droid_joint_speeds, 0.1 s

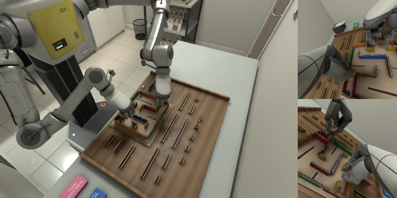R joints 31 31 -49 129 11 -103 65, 542 -111 89, 1 0 -100, 100 0 1, 7, tips 16 34 134, 17 67 135, 7 47 77, -11 44 70. L joints 83 45 -95 104 70 -34 34, 639 9 103, -10 -2 -99, -58 81 4, 0, tips 17 -41 134, 18 -58 136, 7 -48 68, -11 -46 60. Torso joints 724. Base. Camera 865 -426 698, -35 55 -76, 86 50 -3

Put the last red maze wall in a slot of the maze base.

[-0.19, 0.60, 0.45, -0.06, 0.51, 0.53, -0.26, 0.94, 0.000, 0.000, 0.000, 0.000, 0.000, 0.000, 0.000, 0.000, 0.000, 0.000, 0.000, 0.000, 0.06, -0.07, 0.02, 0.32, 0.75, 0.05, -1.19, 1.00, 0.000, 0.000, 0.000, 0.000, 0.000, 0.000, 0.000, 0.000, 0.000, 0.000, 0.000, 0.000, 0.008, 0.000, 0.000, 0.00]
